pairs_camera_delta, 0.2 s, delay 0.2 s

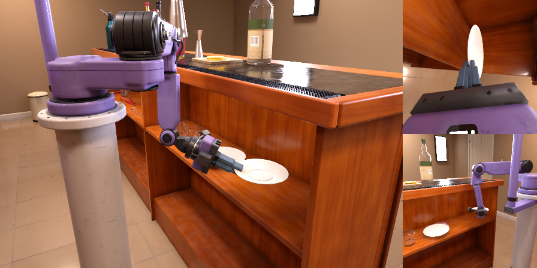R 103 99 852, 90 42 -11, 34 -85 -40, 3. Camera 1126, -2 -95 -32

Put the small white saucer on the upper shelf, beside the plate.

position x=+48 y=+46 z=+73 rotation rx=-0.1 ry=-12.4 rz=-3.6 grip=-3
